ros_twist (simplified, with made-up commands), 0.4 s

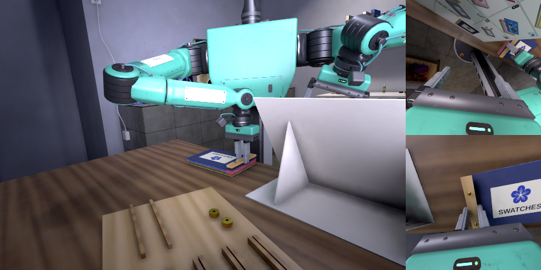R 283 -22 42, 2 0 -100, -50 -87 -1, 21. L 343 218 206, -40 -23 -89, -20 -92 33, 110. Base. Camera 1034 52 312, -94 -27 -23, -26 96 -7

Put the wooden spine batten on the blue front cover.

right_twist: {linear: {x: -0.001, y: 0.000, z: -0.008}, angular: {x: 0.00, y: 0.00, z: 0.00}}
right_gripper: {position: 0.000}
left_twist: {linear: {x: 0.000, y: 0.000, z: 0.000}, angular: {x: 0.00, y: 0.00, z: 0.00}}
left_gripper: {position: 0.110}
cmd_vel: {linear: {x: 0.000, y: 0.000}, angular: {z: 0.000}}
